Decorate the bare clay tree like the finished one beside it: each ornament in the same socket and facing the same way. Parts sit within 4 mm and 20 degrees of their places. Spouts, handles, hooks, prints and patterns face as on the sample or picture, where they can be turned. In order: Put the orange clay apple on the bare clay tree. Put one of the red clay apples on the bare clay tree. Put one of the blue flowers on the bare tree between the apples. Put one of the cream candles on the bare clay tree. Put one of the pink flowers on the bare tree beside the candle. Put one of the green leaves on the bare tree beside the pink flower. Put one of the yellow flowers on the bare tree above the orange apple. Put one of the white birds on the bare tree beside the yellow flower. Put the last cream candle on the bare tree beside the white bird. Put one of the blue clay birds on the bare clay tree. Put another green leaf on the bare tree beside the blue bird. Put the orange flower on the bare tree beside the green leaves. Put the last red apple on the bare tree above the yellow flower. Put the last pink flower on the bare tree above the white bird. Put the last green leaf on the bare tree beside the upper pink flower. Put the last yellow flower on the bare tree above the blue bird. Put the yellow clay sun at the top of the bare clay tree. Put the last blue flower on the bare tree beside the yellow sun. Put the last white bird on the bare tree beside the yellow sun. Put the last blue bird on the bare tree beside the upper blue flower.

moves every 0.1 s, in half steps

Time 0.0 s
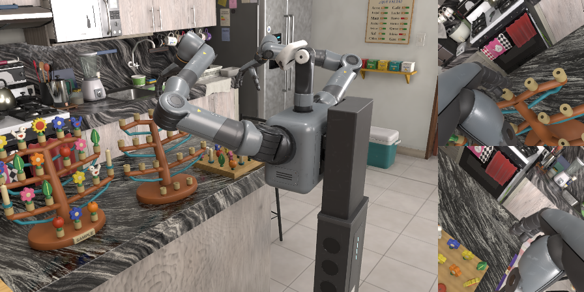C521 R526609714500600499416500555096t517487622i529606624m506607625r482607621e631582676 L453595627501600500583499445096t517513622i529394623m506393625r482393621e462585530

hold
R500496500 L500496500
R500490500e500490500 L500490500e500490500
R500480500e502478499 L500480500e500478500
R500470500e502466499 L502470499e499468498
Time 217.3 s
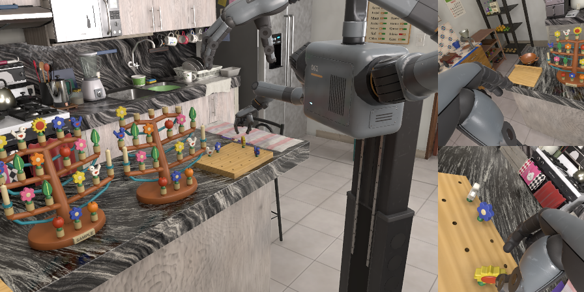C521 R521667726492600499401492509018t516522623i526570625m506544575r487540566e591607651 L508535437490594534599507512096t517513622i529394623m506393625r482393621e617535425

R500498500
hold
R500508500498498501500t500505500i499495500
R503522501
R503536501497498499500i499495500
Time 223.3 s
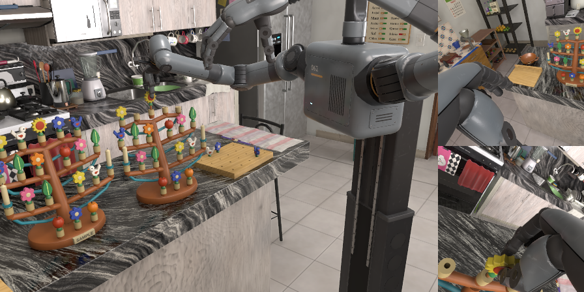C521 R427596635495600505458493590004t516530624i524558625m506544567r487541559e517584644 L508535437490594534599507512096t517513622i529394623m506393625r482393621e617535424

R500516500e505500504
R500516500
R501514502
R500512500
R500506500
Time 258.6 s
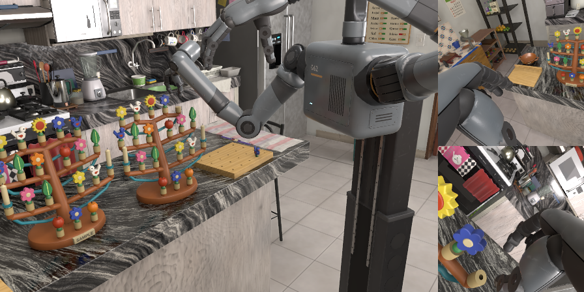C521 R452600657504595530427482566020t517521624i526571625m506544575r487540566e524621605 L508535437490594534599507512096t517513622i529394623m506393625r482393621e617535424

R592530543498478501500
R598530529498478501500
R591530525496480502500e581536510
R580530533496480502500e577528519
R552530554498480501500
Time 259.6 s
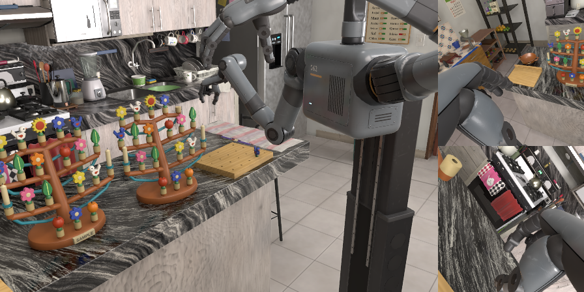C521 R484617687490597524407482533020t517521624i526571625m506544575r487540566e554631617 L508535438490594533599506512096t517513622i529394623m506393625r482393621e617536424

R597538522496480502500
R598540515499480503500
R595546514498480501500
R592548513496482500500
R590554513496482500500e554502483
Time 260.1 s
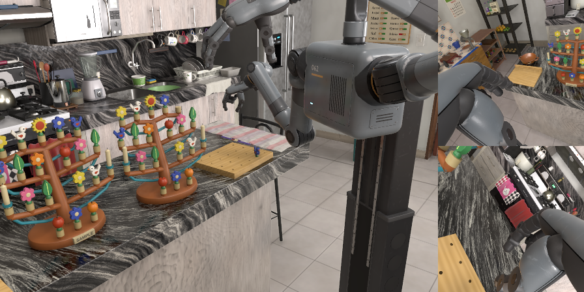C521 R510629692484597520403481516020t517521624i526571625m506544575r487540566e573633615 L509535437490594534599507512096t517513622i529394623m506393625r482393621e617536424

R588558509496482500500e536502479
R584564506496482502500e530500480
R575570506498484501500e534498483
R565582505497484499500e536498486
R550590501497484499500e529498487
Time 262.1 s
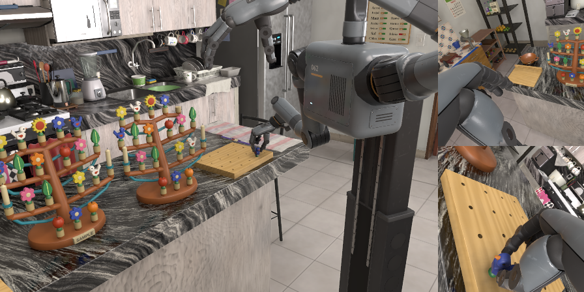C521 R536679694481598510402482491007t517528624i525560626m506544575r487540566e584633609 L509535437490594534599507512096t517513622i529394623m506393625r482393621e617535425

R500510500t500505500i500493499
Rt500502500i500496499
Rt501505499i500494498m500500498r500500498
Rt501505498m500500497r500500497
R500498500m500500497
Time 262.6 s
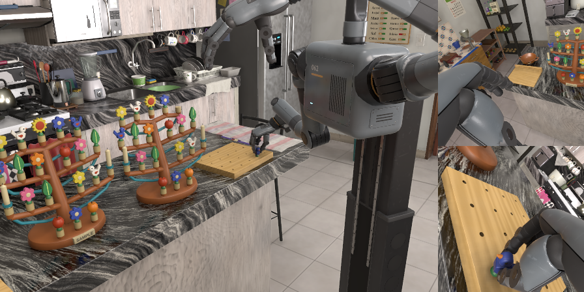C521 R536679694481598511402482491004t517530624i524558625m506544573r487540565e584633609 L509535437490594534599507512096t517513622i529394623m506393625r482393621e617535425

R500486500m500500497r500500497
R497470499
R491456496m500500497r500500497e495502498
R478440493500504500500e487504493
R464426491500512500500m500500497r500501498e466508486
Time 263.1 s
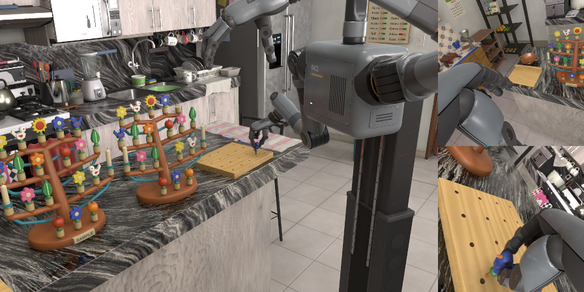C521 R534670693481598511402482492005t517529623i524558625m506544569r487540561e584633608 L509535437490594533599507512096t517513622i529394623m506393625r482393621e617535425

R450420490498518501500e445510481
R442420492498522501500e445508485
R436422494500524500500e451506492
R431426497502524499500e451504496
R428428499500526500500e447500498
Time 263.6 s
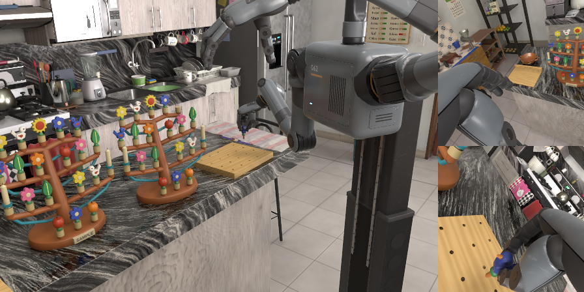C521 R518649691483598514402482511005t517529623i524558625m506544567r487541560e570635605 L508535437490594533599507512096t517513622i529394623m506393625r482393621e617536424

R427430497500528500500e444498500
R425434494500530500500e445496499
R421436491500530500500e451494500
R420436485502530499500e445492499
R422438479502532499500
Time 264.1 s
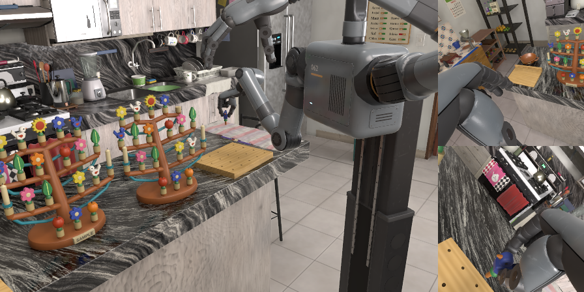C521 R498631689488598518409482538005t517529623i524558625m506544567r487541560e555634605 L508535437490594533599507512096t517513622i529394623m506393625r482393621e617535425

R426438470501536502500
R431440461500536500500
R442440449502534499500
R454442436502534499500
R455444433500536500500
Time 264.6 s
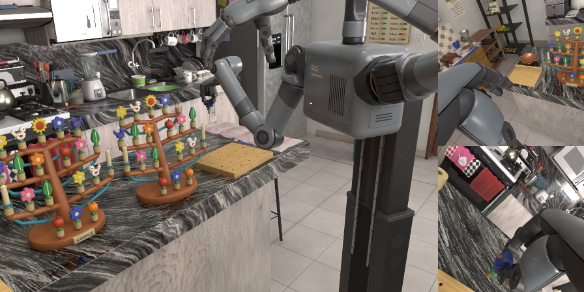C521 R481615677494597522426481565005t517529623i524558625m506544567r487541560e539630598 L508535437490594533599507512096t517513622i529394623m506393625r482393621e617535425

R447444440500534500500
R436448450499532498500
R426450457499530498500
R423452459502528499500
R424456456502526499500
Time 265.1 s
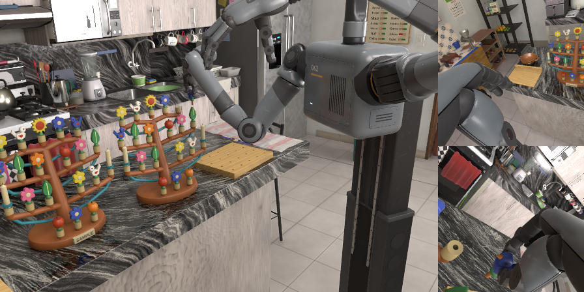C521 R465602664501598522446482582005t517529623i524558625m506544567r487541560e523620593 L509535437490594533599507512096t517513622i529394623m506393625r482393621e617535425

R433468460500520500500
R446490469500514500500
R466510482500508500500
R486524494
R496522502
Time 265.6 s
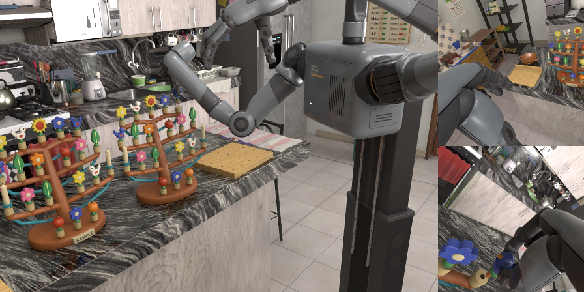C521 R451599656504597522459481589005t517529623i524558625m506544567r487541560e516615590 L508535437490594534599507512096t517513622i529394623m506393625r482393621e617535425

R501512502
hold
hold
hold
hold
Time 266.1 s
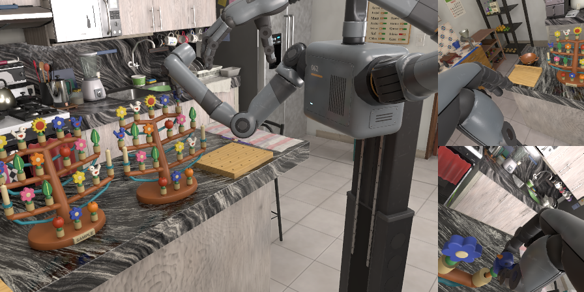C521 R451601656504597522459481589005t517529623i524558625m506544567r487541560e517616590 L509535437490594534599507512096t517513622i529394623m506393625r482393621e617535424

R500500504
R500498509
R499498507
R499502503
R500504500
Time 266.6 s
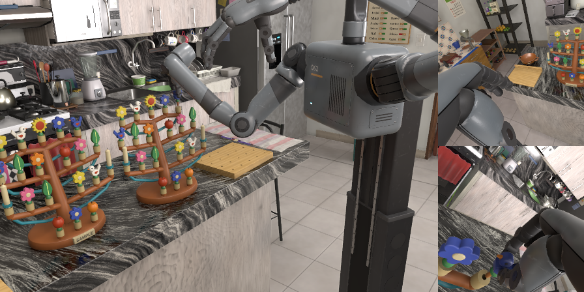C521 R451601657504597522458481589005t517529623i524558625m506544567r487541560e517615591 L508535438490594533599507512096t517513622i529394623m506393625r482393621e617535424

R502508499
R502512499
R500514500
hold
R500502500t502505499
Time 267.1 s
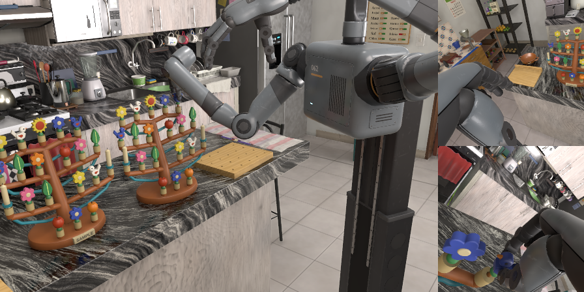C521 R451604657504597522458481589005t517529623i524558625m506544567r487541560e518617590 L509535437490594534599507512096t517513622i529394623m506393625r482393621e617535425

R500500500
hold
R500500500
R500506500
R500514500
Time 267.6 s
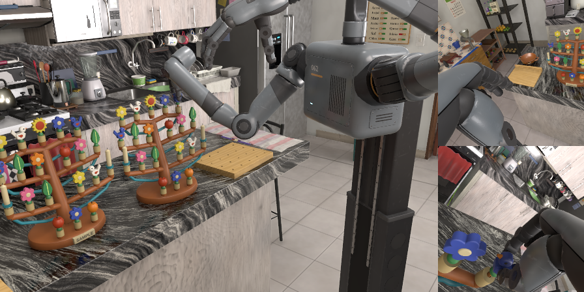C521 R451604657504597522458481589005t517529623i524558625m506544567r487541560e519617590 L509535437490594534599507512096t517513622i529394623m506393625r482393621e617535425

R500516500
R501512502
hold
R502502499
hold
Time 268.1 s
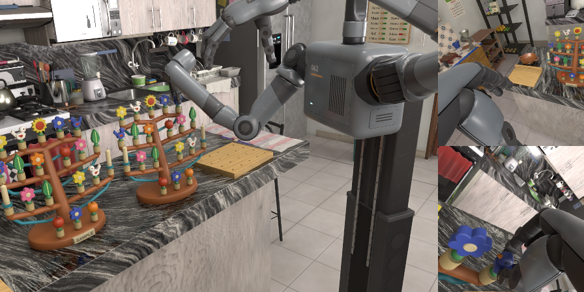C521 R451607657504597522458481589005t517529623i524558625m506544567r487541560e520618590 L509535437490594534599507512096t517513622i529394623m506393625r482393621e617535425

hold
Rt501504499i500496498
Rt500501500i500499500
Rt500499500i500501500
Rt500498500i500501500
Rt500498500i500502500
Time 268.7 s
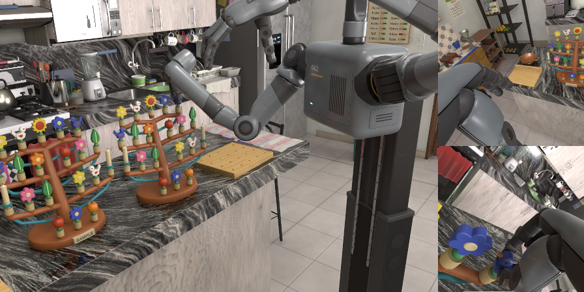C521 R451607657504597522458481589007t517528623i525559625m506544567r487541560e520618590 L509535437490594534599507512096t517513622i529394623m506393625r482393621e617535425

Rt500497500i500502500
R500500500t500495500i500507500m500500501r500500501
Rt500490500i501513500m500500504r500499504
Rt500486500i502517500m500500506r500499505
Rt500489500m500500505r500500505
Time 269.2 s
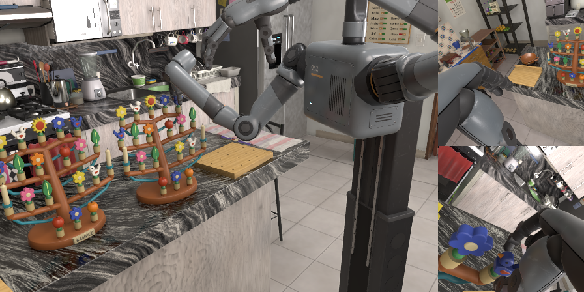C521 R451607657504597522458481589027t517515624i526575625m506544572r487540564e520618590 L509535437490594534599507512096t517513622i529394623m506393625r482393621e617535425

Rt500495500m500500504r500500503
Rt500499500r500500502
Rt500501500
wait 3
R502498499
R502488499
R500474500
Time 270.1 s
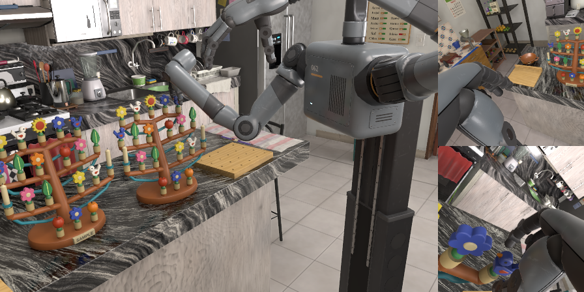C521 R451607657504597522458481589031t517513623i526579625m506544575r487540566e520618590 L509535437490594534599507512096t517513622i529394623m506393625r482393621e617535425

R500454500
R505440502
R530436505498506501500
R559440510498512501500
R582452516496516502500e490490494
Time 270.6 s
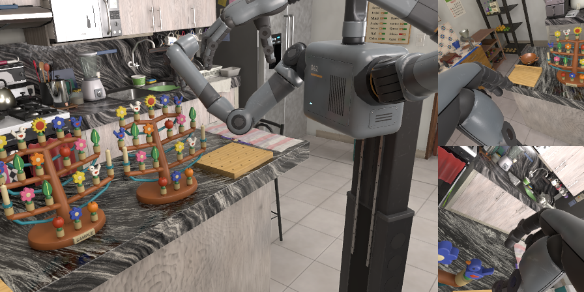C521 R457592658505598521462482591031t517513623i526579625m506544575r487540566e514613591 L508535437490594534599507512096t517513622i529394623m506393625r482393621e617535425

R595468519496518500500e494492483
R601478518496520500500
R600484516496520500500
R592490518496518500500
R582496516497516499500e503502501
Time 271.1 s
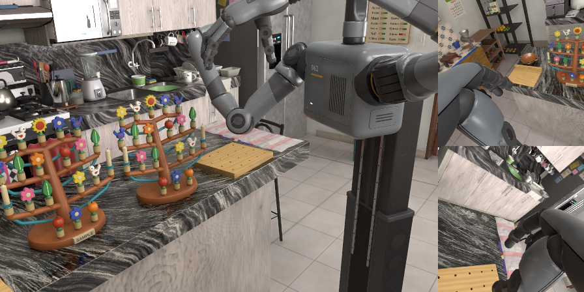C521 R483585662506598517479485597031t517513623i526579625m506544575r487540566e514613591 L509535437490594534599507512096t517513622i529394623m506393625r482393621e617535424

R556510512e503500480
R530520505499504498500e509506478
R512516501
hold
hold
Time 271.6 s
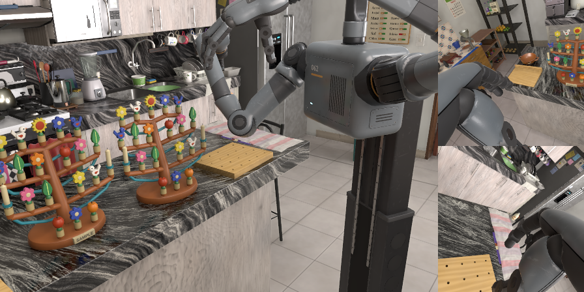C521 R491588664507599516483486598031t517513623i526579625m506544575r487540566e516614587 L509535437490594534599507512096t517513622i529394623m506393625r482393621e617535424

hold
hold
hold
hold
hold
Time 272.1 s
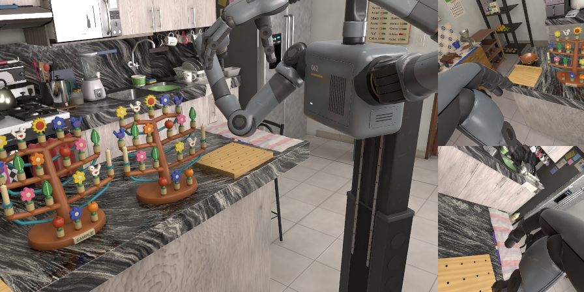C521 R491588664508598516483486598031t517513623i526579625m506544575r487540566e516614588 L509535437490594534599507512096t517513622i529394623m506393625r482393621e617535425

hold
hold
hold
hold
hold
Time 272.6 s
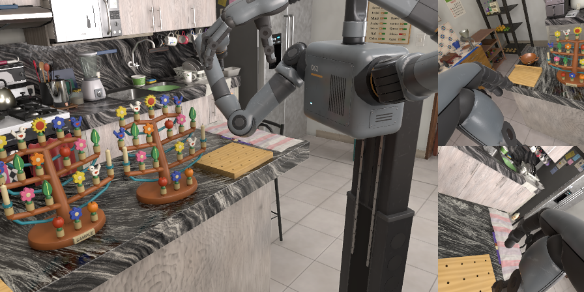C521 R491588664508598516483486598031t517513623i526579625m506544575r487540566e516614588 L509535437490594534599507512096t517513622i529394623m506393625r482393621e617535425

done
